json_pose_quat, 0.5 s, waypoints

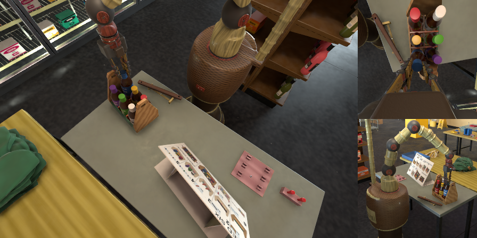R 512 -272 223, 0 0 -100, 99 -15 0, 29. Base. Camera 795 222 812, -39 -22 -89, -60 79 6
{"arm": {"position": [0.512, -0.272, 0.223], "rotation": [0.001, -0.757, -0.653, 0.001], "gripper": 0.029}, "base": [0.000, 0.000, 0.000]}

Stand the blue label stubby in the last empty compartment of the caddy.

{"arm": {"position": [0.512, -0.272, 0.177], "rotation": [0.000, -0.754, -0.657, 0.001], "gripper": 0.046}, "base": [0.000, -0.001, 0.000]}
